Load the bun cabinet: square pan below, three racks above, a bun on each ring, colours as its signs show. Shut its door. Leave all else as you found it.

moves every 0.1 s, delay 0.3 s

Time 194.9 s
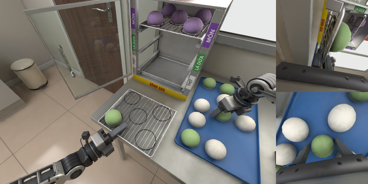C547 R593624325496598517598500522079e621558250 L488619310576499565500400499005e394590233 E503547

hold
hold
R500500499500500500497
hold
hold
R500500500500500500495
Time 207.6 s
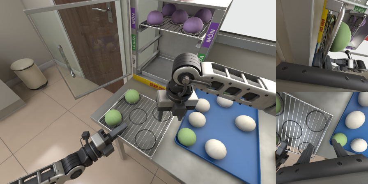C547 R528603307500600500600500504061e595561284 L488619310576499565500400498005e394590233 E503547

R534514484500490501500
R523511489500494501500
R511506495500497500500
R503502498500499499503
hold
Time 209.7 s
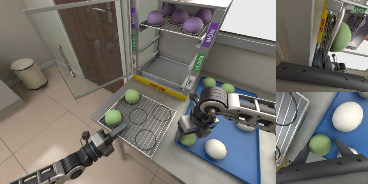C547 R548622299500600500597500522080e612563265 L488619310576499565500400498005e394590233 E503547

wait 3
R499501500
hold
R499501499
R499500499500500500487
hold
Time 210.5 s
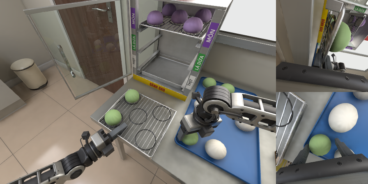C547 R550622300500600500597500522079e613562264 L488619310576499565500400498005e394590233 E503547

hold
R500500500500500500497
hold
R500500500500500500490
hold
R500503500
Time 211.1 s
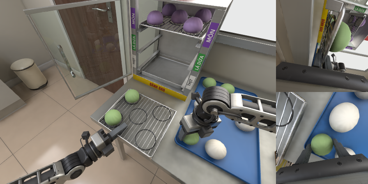C547 R550623299500600500597500522066e613562264 L488619310576499565500400498005e394590233 E503547

R500503500500500500504
R500500500 L500500500
hold
hold
hold
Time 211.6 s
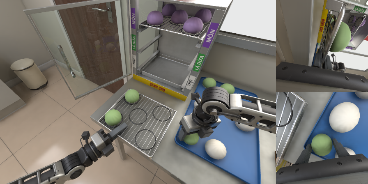C547 R550623299500600500597500522066e613562264 L488619310576499565500400498005e394590233 E503547

hold
R500500500500500500494
hold
R500500500500500500493
hold
hold
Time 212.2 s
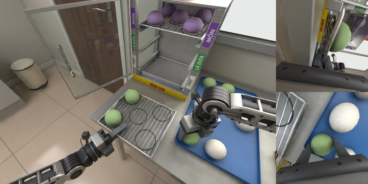C547 R550623299500600500597500522066e613562264 L488619310576499565500400498005e394590233 E503547

hold
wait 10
R500496500
R500490500
R496478501
R490467503500501500500
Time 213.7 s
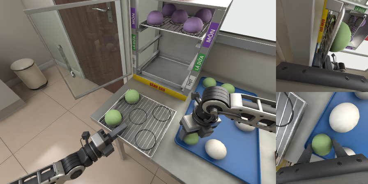C547 R550623299500600500597500522060e613562264 L488619310576499565500400498005e394590233 E503547

R479465508500503500500
R468470512500505500500
R458478517500506500500
R452485519500507499500
R449492520500508500500e454495537
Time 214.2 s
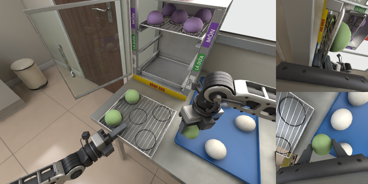C547 R545610301500600500598500520060e610560270 L488619310576499565500400498005e394590233 E503547

R448498520500508500500e453490533
R449501521500508500500e452495526
R450504520501507500500
R458509516501506501500
R469513512501505501500
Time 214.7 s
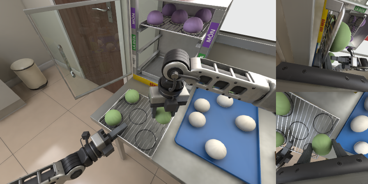C547 R519603312500600500600500507060e587558290 L488619310576499565500400498005e394590233 E503547

R483514508
R493512503
R498507501
hold
hold
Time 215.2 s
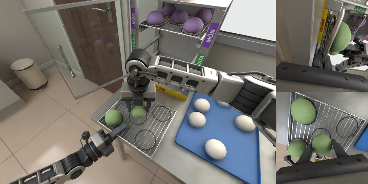C547 R500608320501600500600499497060e567560296 L488619309576499565500400498005e394590233 E503547

hold
R500503500
R500508500
R500513500
R500516500500501500500
R500514499
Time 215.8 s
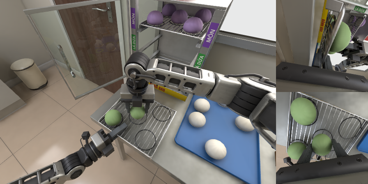C547 R499610320500600500600500497060e567561296 L488619310576499565500400498005e394590233 E503547

R500510499499500500519
R501505500
R501502500500500500500
R500500500
hold
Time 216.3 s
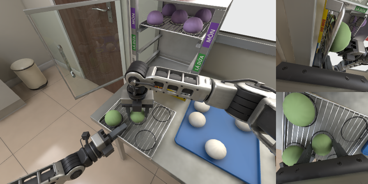C547 R499617320500600500600500496074e567564294 L488620309576499565500400499005e394590233 E503547

hold
R500491500
R502482499
R510475498501500500500
R521474496502500500500
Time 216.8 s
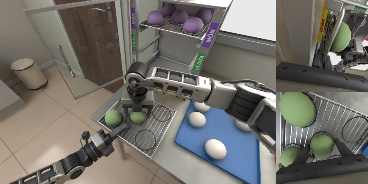C547 R499617320500600500600500496079e567564294 L488619309576499565500400498005e394590233 E503547

R535481493504499500500
R547490491505498500500
R554496492505498500500
R557499494505499500500
R558500497506499500500
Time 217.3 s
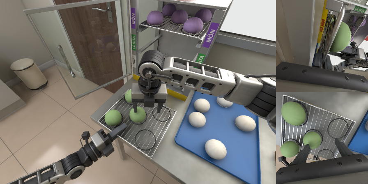C547 R511606318500600505600500497079e577559294 L488619309576499565500400498005e394590233 E503547

R558500500506498500500
R557500504506498500500
R557500508506498500500
R556500512506498500500
R555500516506499500500
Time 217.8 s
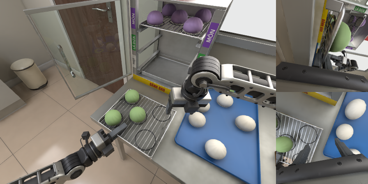C547 R542605316499599516600501500079e605556277 L488619310576499565500400498005e394590233 E503547

R554500520506499500500
R553500523506498500500
R552500527506498500500
R550499531506499500500
R547499535507499500500
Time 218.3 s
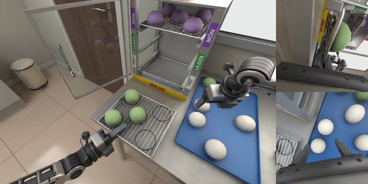C547 R573605324498596527600501504079e621549257 L488619310576499565500400498005e394590233 E503547

R545500537507498500500
R542501540506498500500
R540502542506499500500e492503518
R536505541506499500500
R531508539506499500500
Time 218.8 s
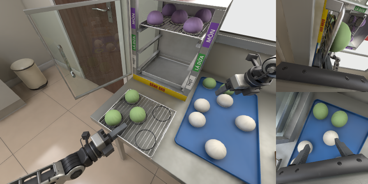C547 R599605342496593538600501507079e623548252 L488619310576499565500400498005e394590233 E503547

R521509530505499500500
R513507519
R505504509
R501501503501500499500
hold
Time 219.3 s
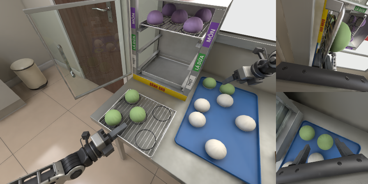C547 R616608361495589546600501509079e617551264 L488619309576499565500400498005e394590233 E503547

hold
R499507501
R499514501
R499523501
R499528502
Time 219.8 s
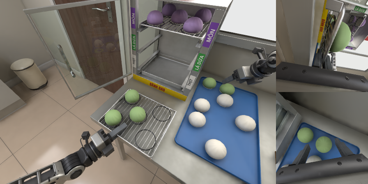C547 R617609363496588547600500509079e616552266 L488619309576499565500400498005e394590233 E503547

R499526501
R500517501
R500508500
hold
hold
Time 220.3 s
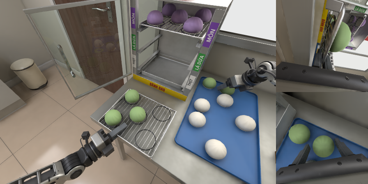C547 R617622364496588547600500509079e613556268 L488619309576499565500400498005e394590233 E503547

R501500500500500500490
hold
hold
hold
R499499500500500500497
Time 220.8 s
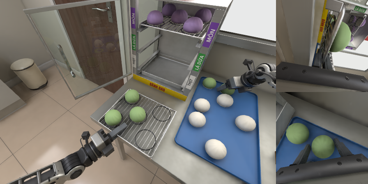C547 R617623364496588547600500509069e612557268 L488619309576499565500400498005e394590233 E503547

hold
hold
R501500500500500500497
R501500500500500500497
hold
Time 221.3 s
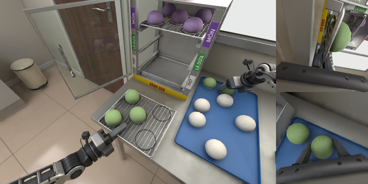C547 R617623364496588547600500509066e612557268 L488619309576499565500400498005e394590233 E503547

R499499500500500500494
hold
hold
R501500499
hold
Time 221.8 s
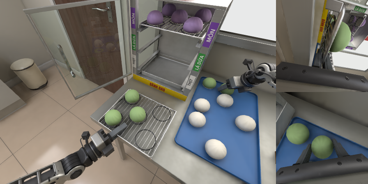C547 R617623364496588547600500509063e612557268 L488619309576499565500400498005e394590233 E503547

hold
hold
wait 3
R500492500
R500484499
R497473497501498500500
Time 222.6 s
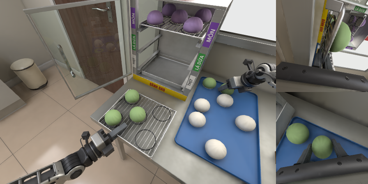C547 R617623364496588547600500509060e612557268 L488619309576499565500400498005e394590233 E503547

R491466495501496501500
R482466489500494500500
R470470482500490500500
R461478476500487500500
R455485473500485501500
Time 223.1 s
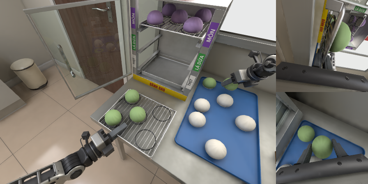C547 R614611362493588547599500513060e616553265 L488619309576499565500400498005e394590233 E503547

R451493471499484501500
R450497470499483500500
R450499469500483500500
R450500469500483501500
R449501469499483501500e501497499
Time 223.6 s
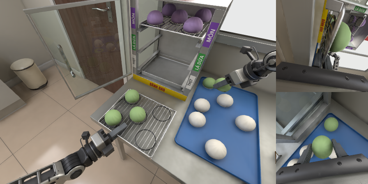C547 R591602348482588544592500538060e622549256 L488619310576499565500400498005e394590233 E503547

R450501469499483500500e499500502
R450500470500483500500e498503504
R450500469500483501500
R450500469500483501500
R451500469500483500500
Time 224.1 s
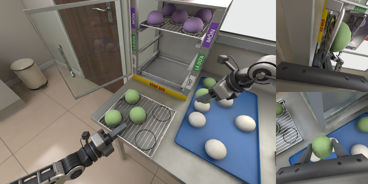C547 R564602332470588536576500565060e623548253 L488619310576499565500400498005e394590233 E503547

R451500469500484500500
R451500469499484500500
R451500469499483500500
R452501469500483500500
R453502469500484500500
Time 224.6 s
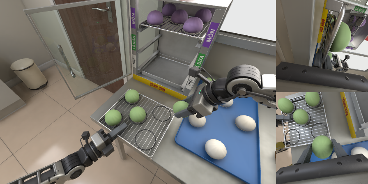C547 R536602315460588525552500586060e619552260 L488619310576499565500400498005e394590233 E503547

R455504470500485501500e474512525
R462508476500487501500
R472512482500490500500
R484513489500494500500
R493511495
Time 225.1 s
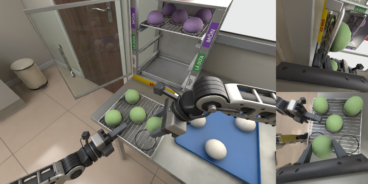C547 R511603299454588512524500597060e607560273 L488619309576499565500400498005e394590233 E503547

hold
hold
hold
hold
R500504501
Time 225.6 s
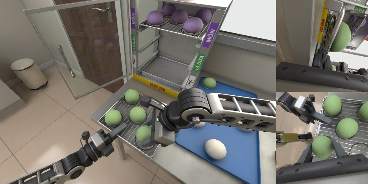C547 R505609295453588508517500599060e601564277 L488619309576499565500400498005e394590233 E503547

R500508501
R500513500
R500515500
R499514500
R499510501500500500519
R500505500
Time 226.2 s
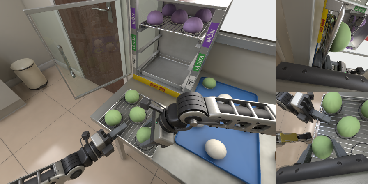C547 R505613295453588508517500599060e601566276 L488619310576499565500400498005e394590233 E503547

hold
hold
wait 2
R500491500
R502482501
R510476504500503500500
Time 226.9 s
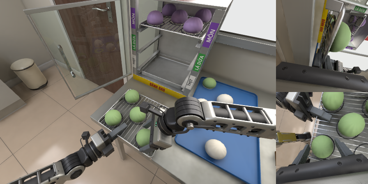C547 R504616295453588508517500599079e601568275 L488619309576499565500400498005e394590233 E503547

R520474509500506500500
R534481515500510500500
R545490521499514499500
R550496524499515500500
R552499527500516500500e527482469
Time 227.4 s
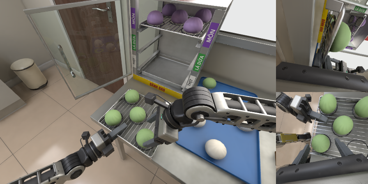C547 R509607297454588510521500598079e604563275 L488619309576499565500400498005e394590233 E503547

R552500530500516500500e521482473
R551500532500516500500e515485478
R549500534500516499500
R548500535500516499500
R547500538501517500500
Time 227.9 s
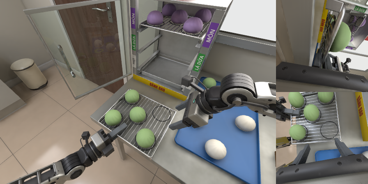C547 R536604311458588522548501588079e619553259 L488620310576499565500400498005e394590233 E503547

R546500539501517500500
R544500541500516499500
R542500543500516499500
R540500544500516500500
R539500545501516500500
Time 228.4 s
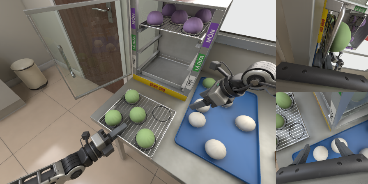C547 R562604331467588534573500569079e622550254 L488620310576499565500400498005e394590233 E503547

R537501547501517499500
R534503548500517499500
R530506546500515499500
R527509543501513499500
R520509532501510499500
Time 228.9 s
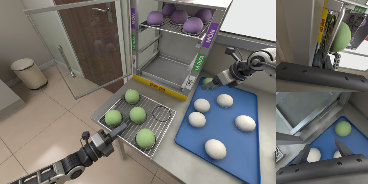C547 R585605355479588542590500544079e617552263 L488620310576499565500400498005e394590233 E503547

R512507521500507499500
R505504510500504499500
hold
hold
R500506501501500500500
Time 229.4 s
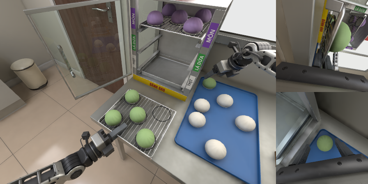C547 R598609374489589545597500523079e606554278 L488620309576499565500400498005e394590233 E503547

R500513501
R499522501
R499528501
R500525501501499500500
R500516501
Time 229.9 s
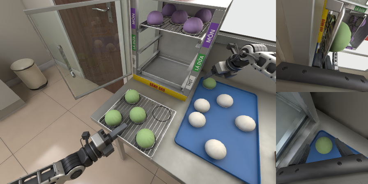C547 R598612376490588546598500522079e604555279 L488620309576499565500400498005e394590233 E503547

R500507500
hold
hold
R501500500500501500490
hold
